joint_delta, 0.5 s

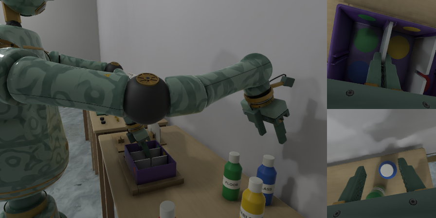R joints 82 33 -59 51 -145 85 -11, 709 -351 220, 50 0 -87, 1 -100 1, 56. L joints 88 5 -111 97 -146 86 77, 435 -27 57, 34 0 -94, 1 -100 0, 4. Torso joints 377. Base. Camera 213 -737 438, 37 89 -26, 93 -38 1

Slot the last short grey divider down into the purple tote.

R502501500503499503501500 L501504498509496501506518 T499 B500500500
